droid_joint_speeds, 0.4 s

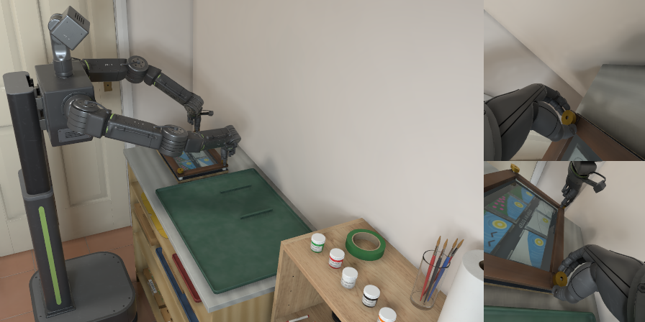R joints 74 29 -89 52 115 -51 -58, 640 -153 895, 0 0 -100, 39 92 0, 24, tips 13 21 104, 20 57 105, 5 57 105, -8 34 55, -18 32 50. L joints 87 10 -119 57 70 -81 123, 636 157 895, 0 0 -100, -39 -92 0, 24, tips 13 -21 104, 20 -59 105, 5 -57 105, -8 -34 55, -18 -33 50. Torso joints 769. Base. Camera -142 -1773 2000, 40 75 -52, 90 -44 6

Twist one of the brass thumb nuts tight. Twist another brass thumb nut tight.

[0.18, 0.19, -0.41, 0.53, -0.54, 0.59, 1.36, 0.85, 0.002, 0.030, -0.007, -0.002, -0.014, -0.002, 0.000, -0.016, -0.004, 0.000, 0.000, 0.000, -0.001, 0.003, -0.002, 0.11, 0.24, -0.09, 0.45, -0.27, 0.38, -0.33, 0.74, -0.001, -0.001, 0.000, 0.000, 0.001, 0.003, 0.000, 0.007, 0.000, 0.000, 0.000, 0.000, 0.000, 0.000, 0.000, 0.001, 0.000, 0.000, 0.000]
